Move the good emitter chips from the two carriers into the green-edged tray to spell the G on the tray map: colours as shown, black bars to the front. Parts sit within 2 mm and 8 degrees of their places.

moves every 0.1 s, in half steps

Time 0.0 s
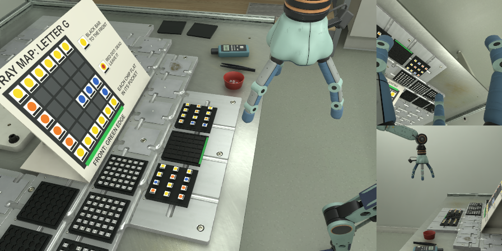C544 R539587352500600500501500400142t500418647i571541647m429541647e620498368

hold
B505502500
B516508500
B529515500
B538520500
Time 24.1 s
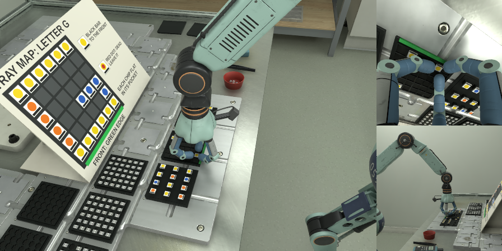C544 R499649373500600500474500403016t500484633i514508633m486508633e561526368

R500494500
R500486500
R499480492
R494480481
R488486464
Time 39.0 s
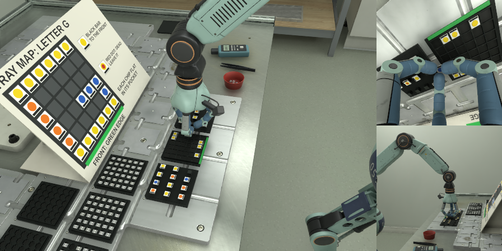C544 R496645393500600500403500475009t500488633i510506633m489507633e562527377

R498518477
R498518490
R498514496
R500510500
hold
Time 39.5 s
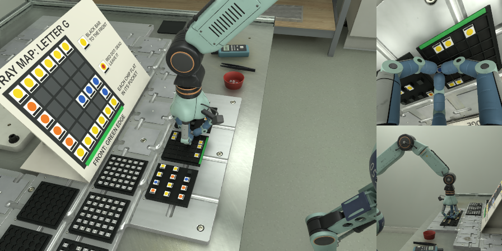C544 R496649390500600500403500475009t500488633i510506633m489507633e560529376

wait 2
Rt500502498i497498498m503498498
Rt500499500i499500500m501500500
Rt500498500i502501500m498501500
Rt500497500i503502500m497502500
Rt500497500
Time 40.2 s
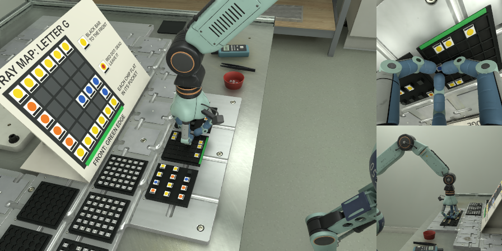C544 R496649390500600500403500475012t500486633i512507633m488507633e560529376

hold
R500496500
R500486500
R501480508
R504478524
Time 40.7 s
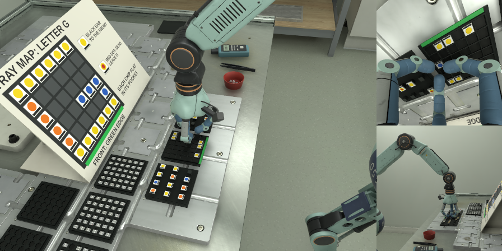C544 R496647391500600500403500475016t500484633i513508633m486508633e561528376

R506484543m501500500
R508496562
R511504563
R508506551
R504504533
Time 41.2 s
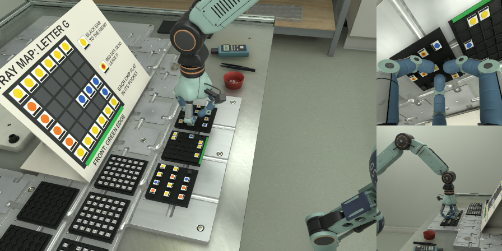C544 R498646405500600500403500475016t500484633i513508633m487508633e562528382

R502504514
hold
hold
hold
R500506500
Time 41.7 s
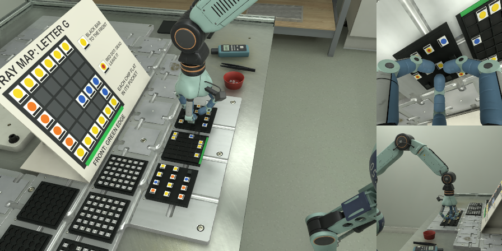C544 R498646407500600500403500475016t500484633i513508633m487508633e562529383

R500512500
R500512500
R499506498
hold
R500500500
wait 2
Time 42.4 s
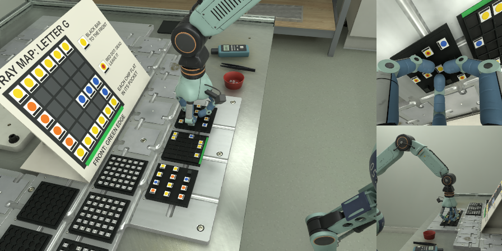C544 R498648406500600500403500475016t500484633i513508633m487508633e561530384

Rt500505500i495497500m505497500
hold
Rt500505500m505497500
Rt500501499i499499499m501499499
Rt500503497i496498496m504497496
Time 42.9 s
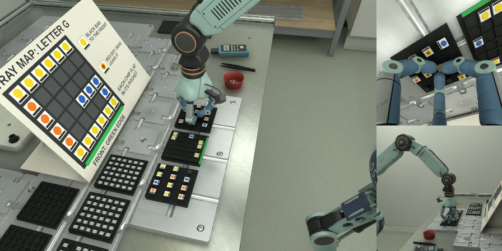C544 R498648406500600500403500475009t500487633i510506633m489507634e561530384

Ri495497496m505496495
hold
hold
R500494500
R500486500500502500500
R502482495500512500500
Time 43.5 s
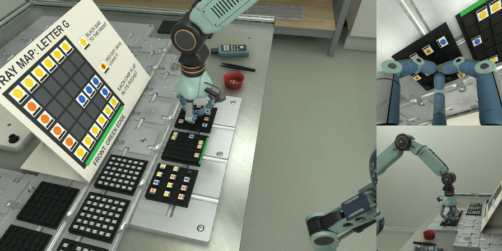C544 R498647406500600500403500475009t500487633i510506633m489506633e562529383

R504486489500526500500
R505492478500550500500
R508498468500574500500
R510500463500592500500
R512500457500604500500
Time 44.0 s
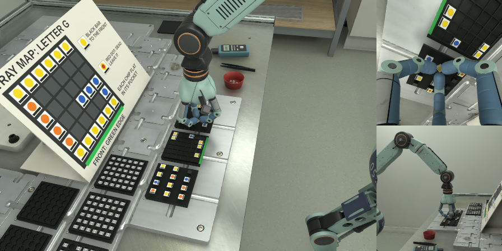C544 R500645399500600500408500539009t500487633i510506633m489506633e563526380

R512500457498606501500
R510500458498604501500
R510502463500594500500
R508506468500574500500
R504512480498548501500
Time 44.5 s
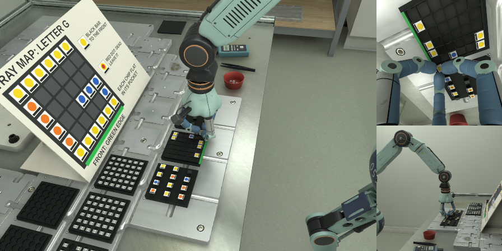C544 R503646389500600500467500594009t500487633i510506633m489506633e565523375

R504518489498526501500
R501518497500512500500
R499514498
R500508500
R500504500
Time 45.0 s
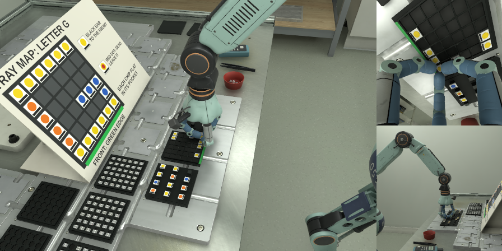C544 R503649388500600500475500597009t500487633i510506633m489506633e563525375

R500502500
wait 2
Rt500502499i498499499m503498498
Rt500501500i499500500m501500500
Rt500498500i502501500m498501500
Rt500496500i503502500m497502500
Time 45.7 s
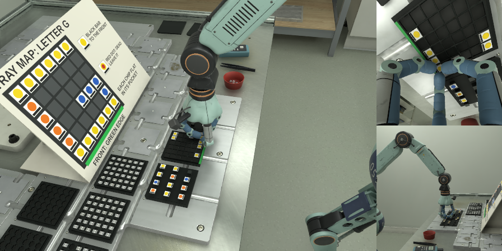C544 R503649388500600500475500597009t500487633i511506633m489507633e563525375

Rt500497500m496502500
Rt500499500m498501500
R500494500
R500486500
R503480507500496500500
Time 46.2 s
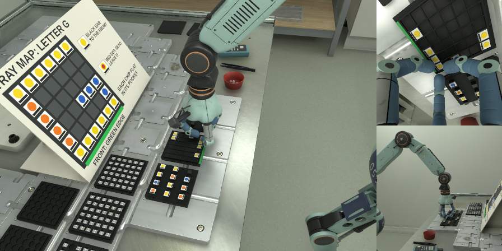C544 R503648388500600500475500597015t500484633i513508633m486508633e564524374

R504480518500488500500m500500499
R508484536500476500500
R512492556500462500500
R515498568500452500500
R514502570502450499500
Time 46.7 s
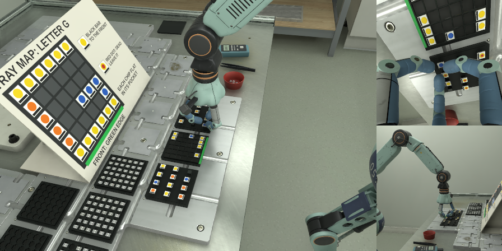C544 R505645397500600500454500589015t500484633i513508633m486508632e566523379

R512506560502458499500
R510508542500470500500
R506506524500482500500
R502502510
hold
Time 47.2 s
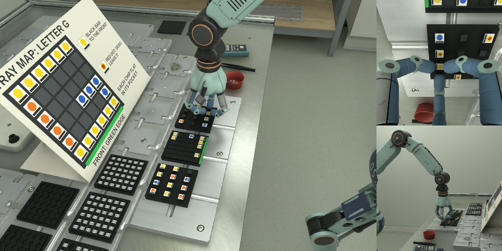C544 R508646409500600500430500571015t500484633i513508633m486508632e567524385

hold
R500506500
R500512500
R500512500
R498506501
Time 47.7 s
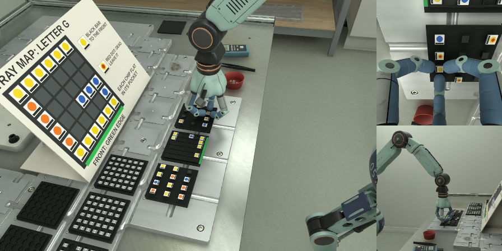C544 R508648409500600500430500571015t500484633i513508633m486508632e566525385

R500502500
hold
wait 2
Rt500505499i495497499m504497500
hold
Rt500505500i495497500m504498500
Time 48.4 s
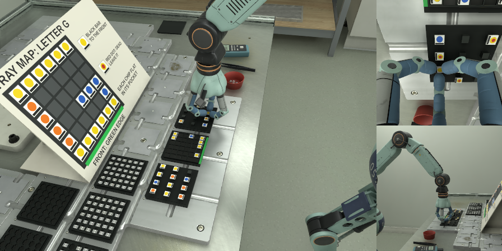C544 R508648409500600500430500571011t500486632i511506633m488507633e566525385

Rt500499500i499500500m501500500
Rt500502498i497498497m503498497
Rt500503497i495497496m505497496
hold
hold
R500494500
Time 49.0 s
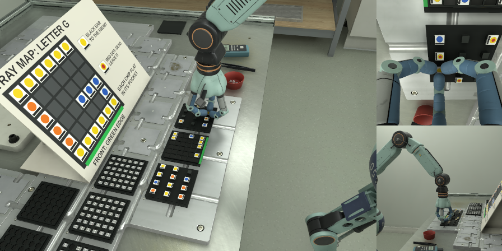C544 R508648409500600500430500571009t500487632i510506633m489506633e566525385

R497486499
R489484490
R479486479
R460492461
R442498445
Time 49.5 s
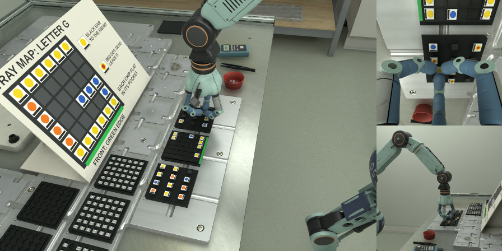C544 R505645406500600500430500571009t500487632i510506633m489506633e565525382

R433500434
R432502432
R436502437
R445506446
R461512463
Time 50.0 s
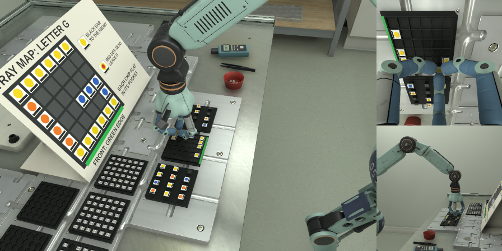C544 R487645389500600500430500571009t500487632i510506633m489506633e556534375

R480518480
R492518493
R499514498
R500508500
R500504500
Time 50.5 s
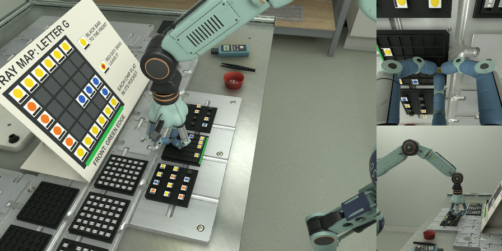C544 R483649385500600500430500571009t500487632i510506633m489506633e554537374

hold
hold
hold
Rt500502499i498499498m502499498
Rt500499500i499500500m501500500
Rt500498500i502501500m498501500
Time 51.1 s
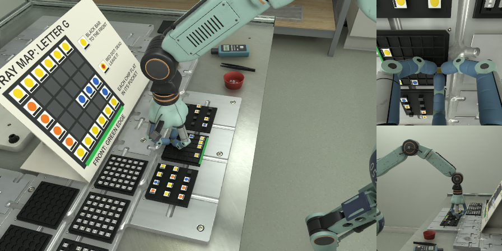C544 R483649385500600500430500571009t500487632i510506633m488506633e554537374

Rt500497500i503502500m497502500
Ri504502500m498501500
hold
R500494500i501501500
R500486500
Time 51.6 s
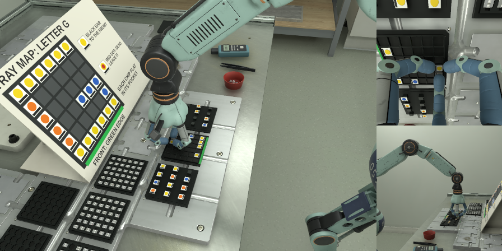C544 R483648385500600500430500571015t500484632i514508633m486508633e554537374

R499480494
R497480484
R493484466
R488492444
R485500432
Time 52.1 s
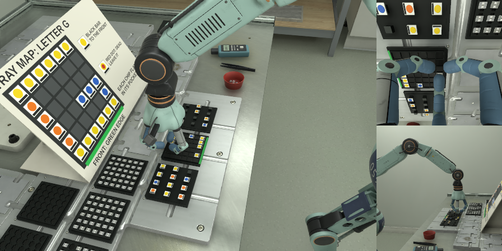C544 R482645378500600500430500571015t500484632i514508633m486508633e555535370

R486504430
R488504440
R492506458
R496506476
hold
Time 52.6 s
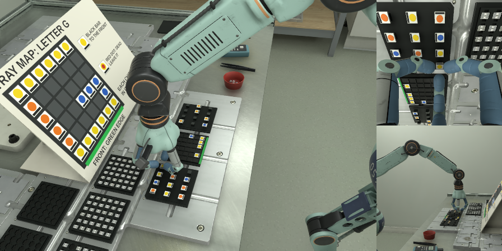C544 R479646364500600500430500571015t500484632i514508633m486508633e553537363

R499500498
hold
hold
R500506500
R500512500
R498512501
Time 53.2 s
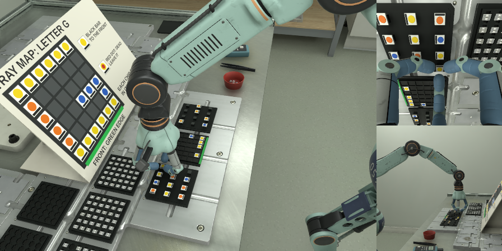C544 R479647364500600500430500571015t500484632i514508633m486508633e552538363

R498508501
hold
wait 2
Rt500505500i495497500m505498500
hold
Rt500505500m505497500
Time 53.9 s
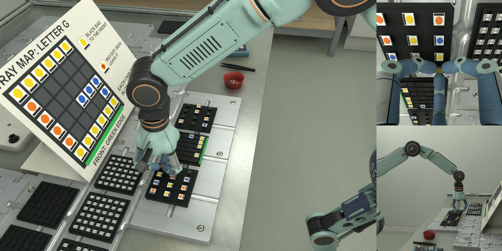C544 R479648364500600500430500571009t500487633i511507633m489507633e552539363

Rt500500499i499499499m501499499
Rt500502497i496497496m504497496
Rt500503497i495497496m505497496
hold
hold
R500492500
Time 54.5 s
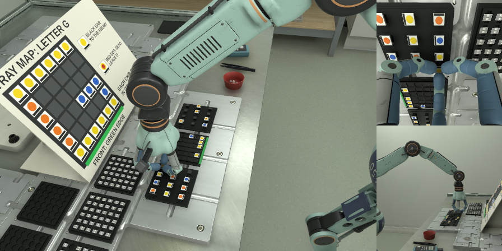C544 R479648364500600500430500571009t500487632i511506633m489506633e552539363

R501486502500498500500m504497497
R502484505500488500500
R502486510500474500500
R505490520500448500500
R507498530500424500500
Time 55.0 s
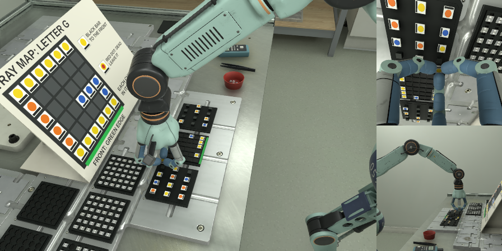C544 R479645366500600500416500554009t500487633i511506633m489506633e554536364

R508500536502408499500
R510500542502398499500
R510500542501394497500
R508500542501396497500
R508502536500406500500
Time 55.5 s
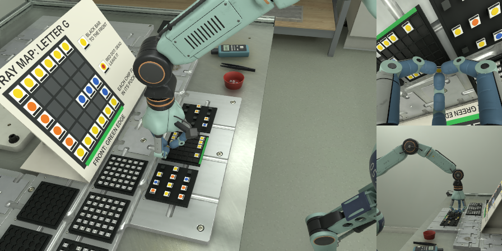C544 R481645376500600500403500474009t500487633i511506633m489506633e554536369

R507504530500424500500
R504512518502450499500
R502520510502472499500
R502520504
R501514502500498500500
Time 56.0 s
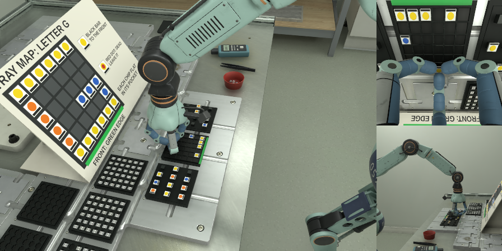C544 R483648381500600500429500430009t500487633i511506633m489506633e554537372

R500508500
R500504500
hold
hold
hold
Rt500502499i498498499m502499499
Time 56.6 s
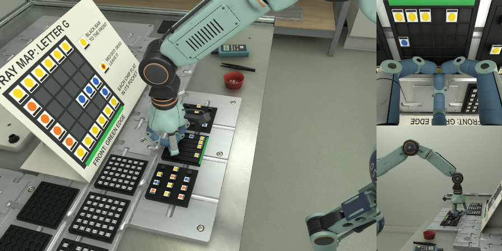C544 R483649381500600500429500430009t500487633i511506633m489506633e554537372

Rt500501500i499500500m501500500
Rt500498500i502501500m498501500
Rt500497500i503502500m497501500
Rm497502500
Rt500499500i502501500
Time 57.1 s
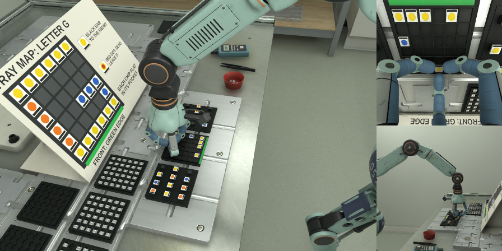C544 R483649381500600500429500430015t500484633i513508633m487507633e554537372

R500494500
R500486500
R499480494500502500500
R496478482500508500500
R489484461500516500500
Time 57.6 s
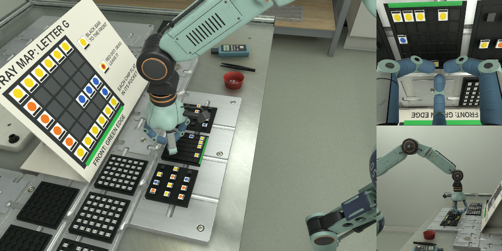C544 R482646380500600500427500432015t500484633i514508633m486508633e555535371

R483494438500526500500
R482500421500534500500
R479500411498540501500
R479502409498540501500
R478502413498538501500
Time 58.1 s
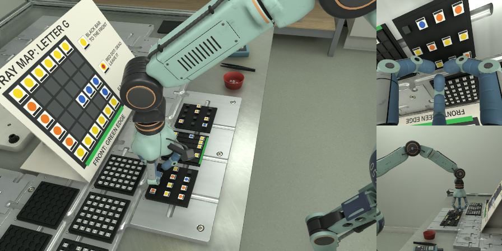C544 R477645356500600500408500461015t500484633i514508633m486508633e552538361

R482504431500530500500
R488508453500520500500
R495506474498512501500
hold
R500500500
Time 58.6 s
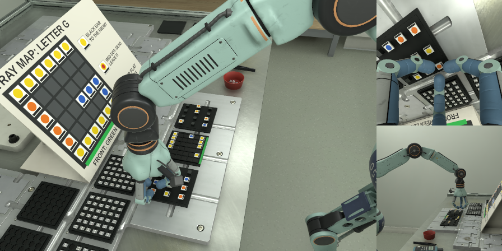C544 R475646347500600500403500475015t500484633i514508633m486508633e551542355

R498500501500500500500
hold
hold
R501508502
R501514502
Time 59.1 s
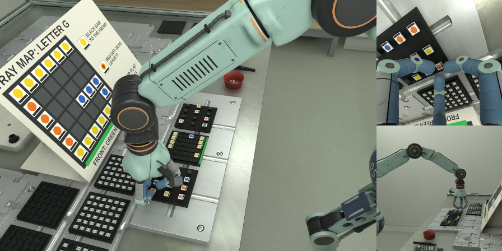C544 R475647347500600500403500475015t500484633i514508633m486508633e550542355

R500512500
hold
R500502500
hold
R500500500
hold
Rt500505500i495497500m505497500
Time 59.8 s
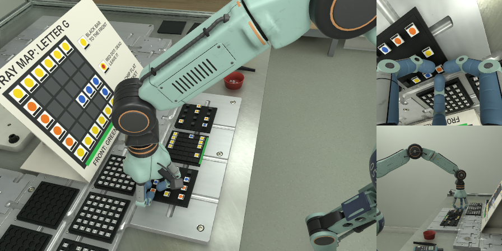C544 R474648347500600500403500475015t500484633i514508633m486508633e550543355

hold
Rt500505500i495497500
Rt500501500i498499499m501499499
Rt500503497i496498496m504497496
Rt500504496i495497495m505496495
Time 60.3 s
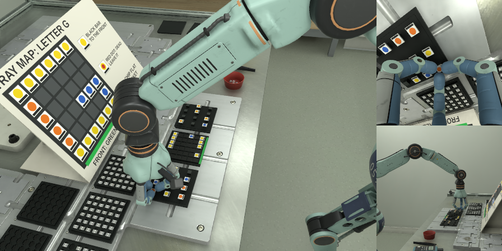C544 R474648347500600500403500475009t500487633i511506633m489506633e550543355

Rm505497496
hold
Ri495497497
hold
hold
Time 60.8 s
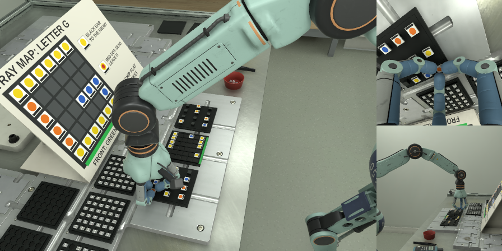C544 R474648347500600500403500475009t500487633i511506633m489507633e550543355

R500494500
R501486502500498500500
R503484507500488500500
R508486514500474500500
R515492528500448500500
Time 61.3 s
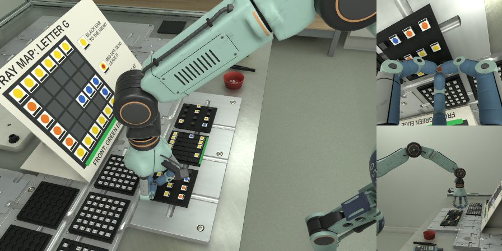C544 R476645350500600500408500460009t500487633i511506633m489507633e551541356

R522496543500426500500
R526500552502408499500
R530500557502396499500
R531500558502394499500
R532500560502394499500
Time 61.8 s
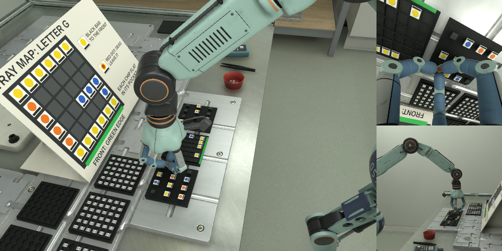C544 R483645365500600500475500403009t500487633i511506633m489507633e555534363

R528502551501408497500
R521504541499424498500
R514512527500452500500
R508520514502474499500
R502518505
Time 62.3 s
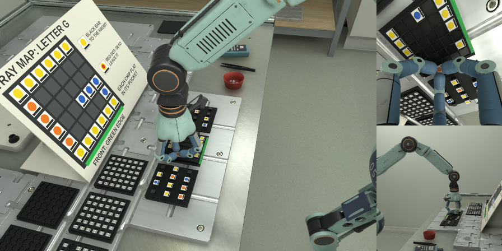C544 R488648373500600500525500403009t500487633i511506633m489507633e557532367

R500512500
R500508500
hold
R500502500
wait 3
R500500500500498500500t500502498i497499498m502498498
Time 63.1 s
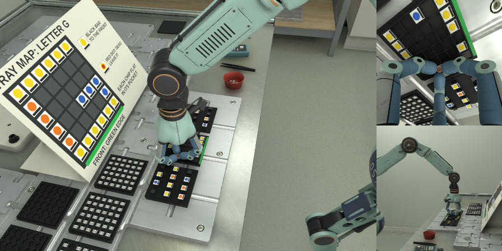C544 R488649373500600500525500403009t500487633i511506633m489507633e556533367

Rt500501500i499500500m501500500
Rt500498500i502501500m498501500
Rt500496500i503502500m497502500
Rt500497500i503502500
Rm498501500
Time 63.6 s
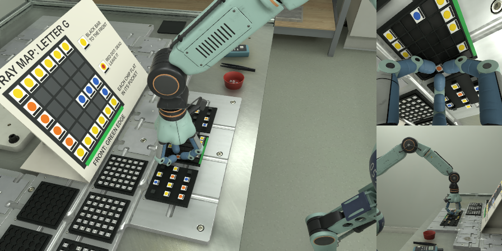C544 R488649373500600500526500403014t500484633i513508633m487508633e556533367

R500494500
R500486500
R502480490498508501500
R507478473498522501500
R515486451500540500500
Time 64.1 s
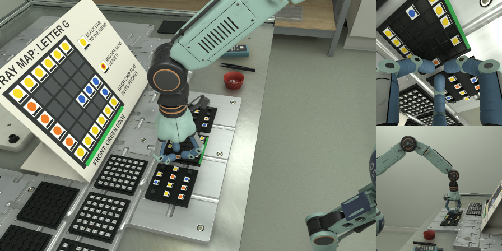C544 R488646370500600499518499402016t500484633i514508633m486508633e558531366

R521494429500556500500
R522502427500558500500
R518506442500546500500i500500499
R511506462500530500500
R504502485500514500500
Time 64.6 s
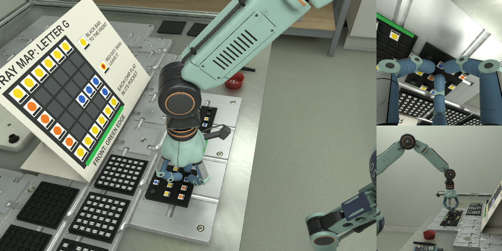C544 R493646354500600501475500403016t500484633i514508633m486508633e560527359

R501500497
hold
hold
R500508500
R500514500
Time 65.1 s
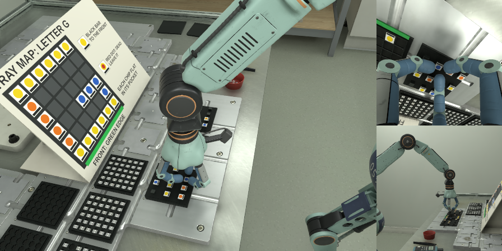C544 R493646354500600500473500404016t500484633i514508632m486508633e560528358

R500512500
hold
R500502500
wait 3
Rt500505500i496498500m505497499
hold
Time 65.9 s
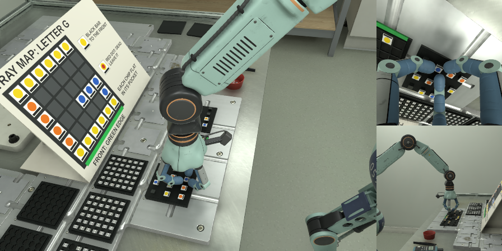C544 R493648354500600500473500404014t500485633i513508632m487508633e559529358

Rt500505500i496497500
Ri498499500
Rt500502498i497498498m503498498
Rt500503497i495497496m505497496
hold
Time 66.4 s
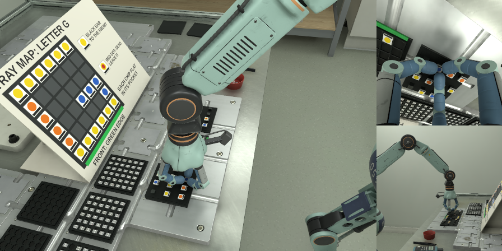C544 R493648354500600500473500404009t500488633i511507633m489506633e559529358

hold
R500494500
R499486503
R499484513
R502486528
